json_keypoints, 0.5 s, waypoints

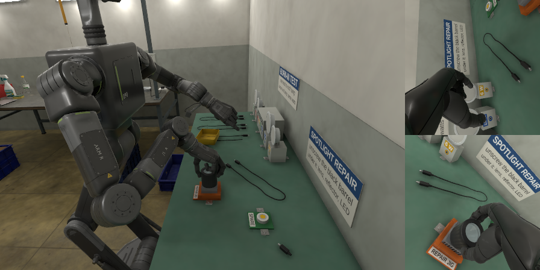R 336 -44 93, 0 0 -100, 99 17 0, 53, tips 15 13 124, 24 81 125, 6 81 125, -10 40 64, -21 39 58. L 422 218 173, 50 38 -77, -61 79 0, 41, tips 15 -8 125, 15 -85 125, 6 -44 74, -10 -40 66, -21 -39 60. Base. Camera 428 -756 587, -13 90 -42, 99 12 -6
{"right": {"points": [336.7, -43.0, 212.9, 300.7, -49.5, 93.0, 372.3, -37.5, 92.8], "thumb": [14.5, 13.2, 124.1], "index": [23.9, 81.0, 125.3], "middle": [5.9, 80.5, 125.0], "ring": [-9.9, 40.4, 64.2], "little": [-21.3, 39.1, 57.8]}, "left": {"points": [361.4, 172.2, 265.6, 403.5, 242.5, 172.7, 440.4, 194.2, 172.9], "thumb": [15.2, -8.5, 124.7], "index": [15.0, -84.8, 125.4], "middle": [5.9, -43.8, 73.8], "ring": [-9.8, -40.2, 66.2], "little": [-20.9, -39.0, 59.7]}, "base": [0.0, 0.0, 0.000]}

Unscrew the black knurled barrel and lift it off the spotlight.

{"right": {"points": [337.7, -42.6, 213.4, 313.3, -57.2, 93.5, 361.2, -28.4, 93.3], "thumb": [17.6, 45.8, 116.1], "index": [21.8, 62.2, 122.4], "middle": [5.9, 65.6, 121.0], "ring": [-9.8, 40.3, 58.7], "little": [-20.2, 40.1, 54.3]}, "left": {"points": [361.3, 172.0, 265.5, 403.6, 242.2, 172.8, 440.3, 194.1, 172.8], "thumb": [15.3, -9.1, 124.6], "index": [15.0, -85.0, 125.4], "middle": [5.9, -43.8, 74.6], "ring": [-9.9, -40.3, 66.4], "little": [-20.6, -39.0, 59.2]}}
